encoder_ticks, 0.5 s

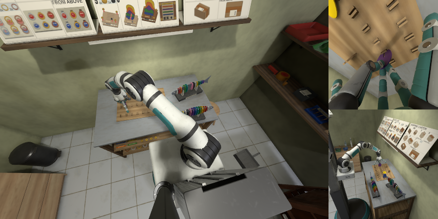R joints -35 62 65 -5 48 -48, 639 387 93, 10 -1 -99, 7 100 0, 3, tips 0 -8 148, 112 -36 129, 7 8 151, -7 8 149, -113 -36 129. Torso joints 766. Base. Head -14 59. Camera 9 173 896, 50 -13 -86, -24 -97 0
1649,2758,2792,1991,2590,1503,3,0,-8,148,112,-36,129,7,8,151,-7,8,149,-113,-36,129,766,0,0,2048,1889,2721

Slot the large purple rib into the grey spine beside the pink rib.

1649,2739,2798,1992,2603,1502,0,0,0,143,103,-33,137,0,0,143,0,1,143,-104,-34,136,766,0,0,2048,1890,2720
